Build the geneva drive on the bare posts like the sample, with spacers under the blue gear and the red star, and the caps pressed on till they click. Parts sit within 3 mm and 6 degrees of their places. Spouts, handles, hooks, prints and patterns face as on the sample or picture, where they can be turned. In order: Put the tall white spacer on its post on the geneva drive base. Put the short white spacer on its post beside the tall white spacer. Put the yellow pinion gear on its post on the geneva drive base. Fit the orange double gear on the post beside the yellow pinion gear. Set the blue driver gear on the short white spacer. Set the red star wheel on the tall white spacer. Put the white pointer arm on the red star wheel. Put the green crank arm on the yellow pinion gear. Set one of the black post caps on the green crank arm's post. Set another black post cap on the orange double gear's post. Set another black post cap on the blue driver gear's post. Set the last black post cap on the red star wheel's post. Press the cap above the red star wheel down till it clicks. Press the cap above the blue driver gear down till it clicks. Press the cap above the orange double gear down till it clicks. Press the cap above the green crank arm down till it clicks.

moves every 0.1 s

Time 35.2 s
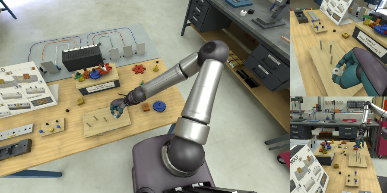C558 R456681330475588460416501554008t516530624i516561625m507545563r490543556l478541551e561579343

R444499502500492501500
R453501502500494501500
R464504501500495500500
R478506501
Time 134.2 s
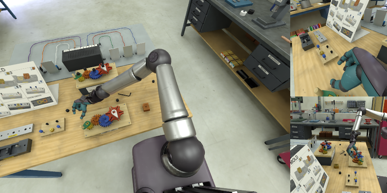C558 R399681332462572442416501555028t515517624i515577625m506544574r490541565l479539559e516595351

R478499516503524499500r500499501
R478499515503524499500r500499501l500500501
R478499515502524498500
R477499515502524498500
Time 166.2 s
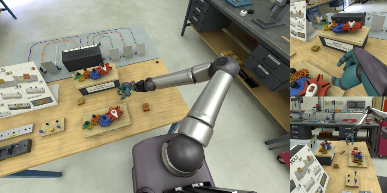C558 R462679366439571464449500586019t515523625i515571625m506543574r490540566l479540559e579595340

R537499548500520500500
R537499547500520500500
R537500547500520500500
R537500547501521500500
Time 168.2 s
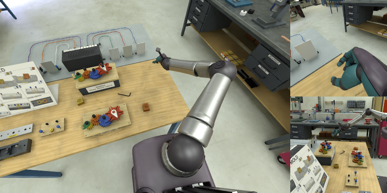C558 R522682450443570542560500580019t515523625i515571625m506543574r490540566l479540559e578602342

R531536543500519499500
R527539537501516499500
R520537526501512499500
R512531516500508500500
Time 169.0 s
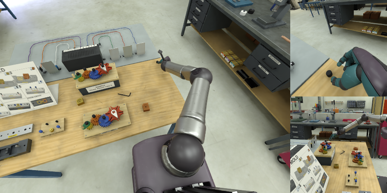C558 R534700466454571554577500564019t515523625i515571625m506543574r490540566l479540559e566619349

R500500499
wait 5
R499499499
hold
hold
R498501501
R496503504500498500500
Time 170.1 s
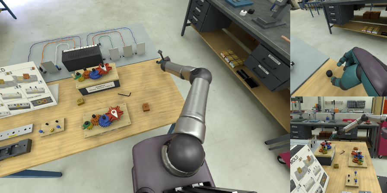C558 R533700467454571554577500564019t515523625i515571625m506543574r490540566l479540559e566619349

R492508508500497500500
R489511512500496500500
R488513512
R490512511
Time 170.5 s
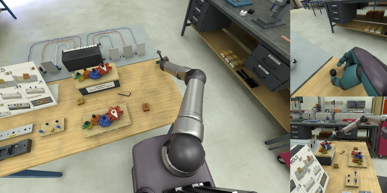C558 R530704470452571552574501567019t515523625i515571625m506543574r490540566l479540559e560623351

R493509507501499500500
R496505504
hold
hold
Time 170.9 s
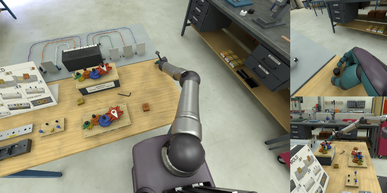C558 R528707472452570552574500568019t515523625i515571625m506543574r490540566l479540559e556627352

hold
Rt500506500i500496501
hold
Rt500506500i500495500
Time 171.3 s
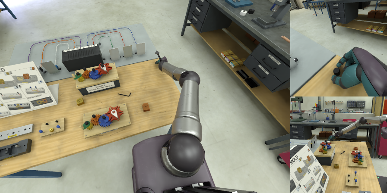C558 R528707472452570552574500568013t515528625i515568626m506543574r490540566l479540559e556627352

Rt500505500i500493500
Rt500505500i501493500
Rt500505500i501493500
Rt500503499i500496499
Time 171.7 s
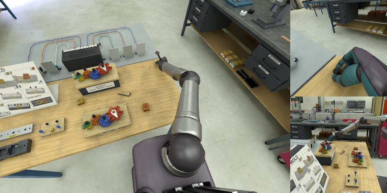C558 R528707472452570552574500568007t515531625i516563627m506543574r490540566l479540559e556627352

Rt501508497i501491497m500500498r500500498l500500499
Rt501513495i502487495m500500497r500500497l500500497
Rt501514495m500500497
Rt501515496i502487496m500500497r500500497l501500497
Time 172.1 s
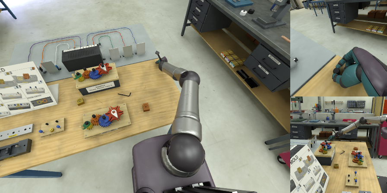C558 R528707472452570552574500568006t515532624i516561625m506544571r490540563l479540557e556627352

R500496499m500500497r500500497
R500492498t501514496m500500497l501501498
R499482498m500500497r500500497l500500498e507489499
R498472496500499500500
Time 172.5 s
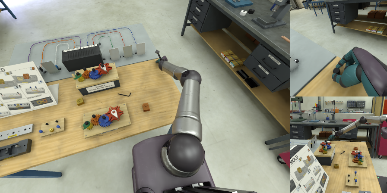C558 R528703472452570552574500568006t515532624i515562626m506544567r490540560l479540554e557625352

R494461490500497500500m500500497r500501497l500500498
R490455481500494500500
R484453469500490500500m500500497l500501498
R478455460500486500500e535454483
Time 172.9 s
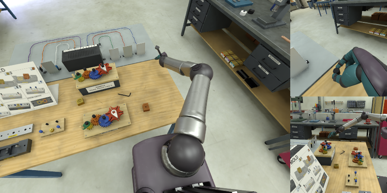C558 R524689466448570549569500573006t515532624i515562626m506544564r490541557l479541552e564613350

R474463453500483500500m500501498r500501499l500501499e535462481
R472473451500482500500e531471481
R471484450500482500500e528481482
R470492450499482500500r499501499e526490483
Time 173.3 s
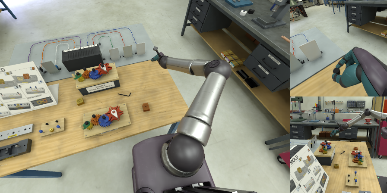C558 R515681450440571538553499585006t515532624i515562626m506545563r490542557l478541551e576602344

R470497450499482500500e523495485
R470499450500482501500e521499486
R470500450500482501500e519500487
R470499450500482501500e517500488
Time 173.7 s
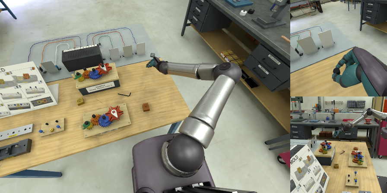C558 R505680433434571525535500594006t515532624i515562626m506545563r490542556l478541551e583601339

R471499451500482500500e515500489
R471499451500482500500
R471500451500482500500
R470500451500482500500
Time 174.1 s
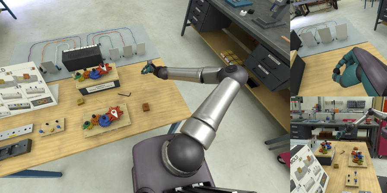C558 R495680416430571511515500599006t515532624i515562626m506545563r490542556l478541551e588601335

R470500450500482500500
R470499450500483500500
R471499451500483500500
R470499451500482500500
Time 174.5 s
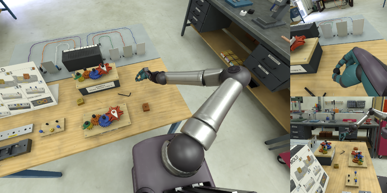C558 R485680399430571497495499600006t515532624i515562626m506545563r490542556l478541551e589600334

R470499451500482500500
R469500450499482500500
R470500451499483500500
R470500451500482500500
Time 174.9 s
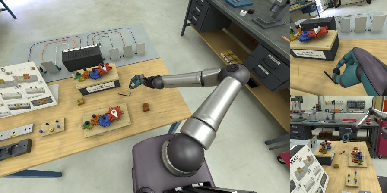C558 R475681382432571482475500597006t515532624i515562626m506545563r490542556l478541551e588599335

R470499451500482500500
R469499450500482500500
R469499450500483500500
R469499451500483501500
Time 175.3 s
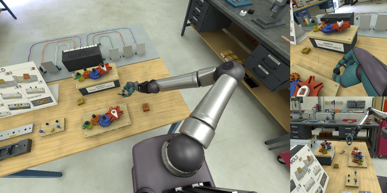C558 R465680365437571469456500590006t515532624i515562626m506545563r490542556l478541551e584598338

R470499451500483501500
R470499451500482500500
R472500453500483500500
R474500457500485500500
